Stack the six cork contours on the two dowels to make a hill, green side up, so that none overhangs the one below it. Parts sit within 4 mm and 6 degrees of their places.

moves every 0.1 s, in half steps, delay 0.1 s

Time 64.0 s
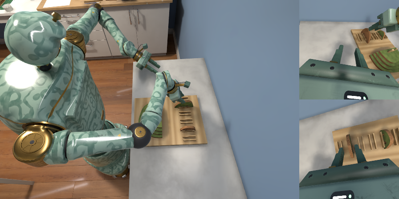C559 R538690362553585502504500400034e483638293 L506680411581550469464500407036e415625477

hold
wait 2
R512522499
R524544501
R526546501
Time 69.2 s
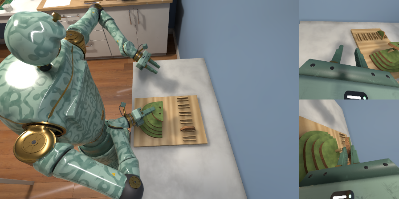C559 R496683344581522554530405495011e477646251 L505680410581550469464500407036e415625477

R492514498495496472500
R494512500497496476500
R496510500497498480500
hold
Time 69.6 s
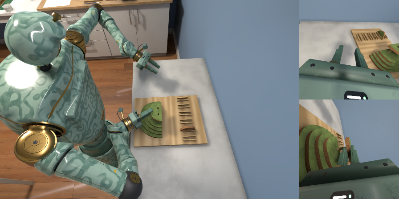C559 R494687344583507556509400500011e475651253 L505680410581550469464500407036e415625477

R500502500500500496500
hold
hold
hold
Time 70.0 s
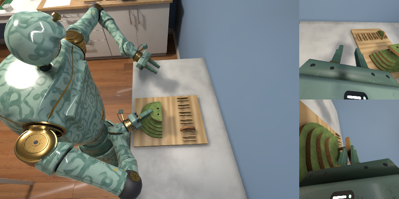C559 R494688344583503556503400500011e475653254 L505680410581550469464500407036e415625477

R498506498
R498512498
R500516498
R500516498
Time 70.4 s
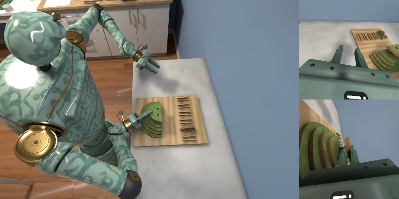C559 R494690343583503556503400500011e475653254 L505680410581550469464500407036e415625477

R498516500
R500514500
R500510500
hold
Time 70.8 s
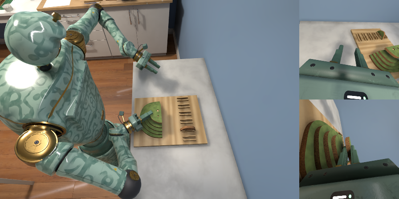C559 R494693343583503556503400500011e474655255 L505680410581550469464500407036e415625477

hold
hold
R500500498500498502515
R500500498500498506506
hold
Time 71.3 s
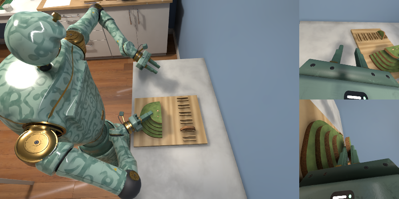C559 R494693343582504556504400500023e474655255 L505680410581550469464500407036e415625477

R496502498
R488496495
R479496487
R469498480e491506488
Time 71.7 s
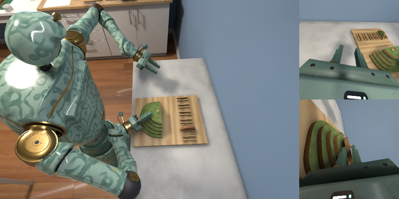C559 R492694342582506557506400500018e474655254 L506680411581550469464500407036e415625477

R465496474502502500500 L500498496
R476486469510504507500 L507496480498496500500
R494478466519506515504 L516496459498490500500
R510476463523508521500 L523498445498484498500
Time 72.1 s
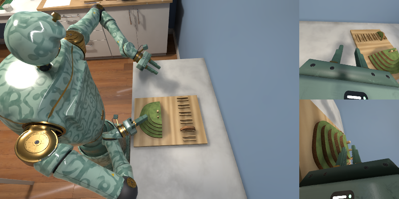C559 R487691336583506555510401495017e471656249 L507679408582550470466499406036e417625476

R516478463527508523506 L527498437496478498500e596526465
R518480465527510525500 L527498435496474498500e606528453
R520482465527510525504 L527500433498472500500
R522486463527510523500 L525504433498472502500
